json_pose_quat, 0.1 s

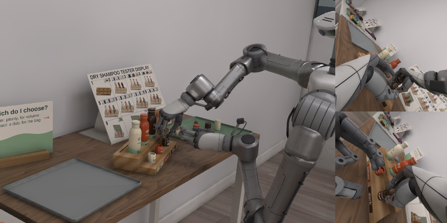R 644 -60 914, 24 -11 -96, 54 84 4, 15, tips 16 34 134, 26 65 135, 6 65 135, -12 47 60. L 543 -39 959, 86 -50 -2, -50 -86 0, 44, tips 14 -21 134, 26 -81 135, 7 -80 135, -11 -44 71. Base. Camera -22 1462 1497, 39 -88 -28, -90 -42 7
{"right": {"position": [0.644, -0.060, 0.914], "rotation": [0.134, 0.283, 0.950, -0.020], "gripper": 0.015, "thumb": [0.016, 0.034, 0.134], "index": [0.026, 0.065, 0.135], "middle": [0.006, 0.065, 0.135], "ring": [-0.012, 0.047, 0.060]}, "left": {"position": [0.543, -0.039, 0.959], "rotation": [0.182, 0.689, -0.186, 0.676], "gripper": 0.044, "thumb": [0.014, -0.021, 0.134], "index": [0.026, -0.081, 0.135], "middle": [0.007, -0.080, 0.135], "ring": [-0.011, -0.044, 0.071]}, "base": [0.000, 0.000, 0.000]}

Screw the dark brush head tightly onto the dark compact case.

{"right": {"position": [0.644, -0.060, 0.913], "rotation": [0.133, 0.283, 0.950, -0.020], "index": [0.026, 0.066, 0.135], "middle": [0.006, 0.066, 0.135]}, "left": {"thumb": [0.014, -0.020, 0.134], "index": [0.025, -0.082, 0.136], "ring": [-0.011, -0.044, 0.072]}}
